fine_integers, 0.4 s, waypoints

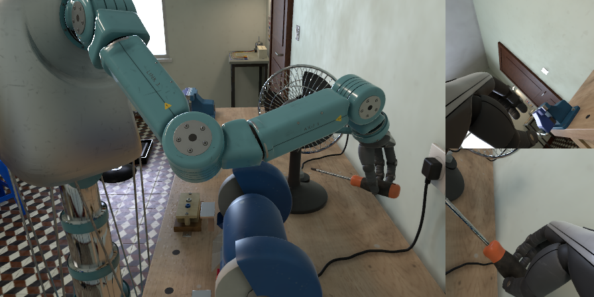R 369 -640 208, 0 -22 -98, 100 8 -1, 25, tips 15 27 124, 22 66 125, 4 68 125. L 380 297 163, 71 25 -65, -64 -13 -75, 31, tips 15 -24 124, 21 -70 126, 4 -70 125. Base. Camera -292 -897 577, 62 67 -41, 73 -68 -2
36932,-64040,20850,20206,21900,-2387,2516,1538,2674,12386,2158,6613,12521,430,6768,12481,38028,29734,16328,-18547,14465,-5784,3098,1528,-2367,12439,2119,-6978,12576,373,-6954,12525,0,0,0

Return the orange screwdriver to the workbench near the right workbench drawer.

40466,-61827,13487,16467,23407,-2679,1035,1736,4451,11829,2033,5419,12167,440,6222,12347,37993,29781,16320,-18545,14466,-5785,3086,1531,-2377,12439,2101,-7034,12584,376,-6959,12522,-2,-2,0
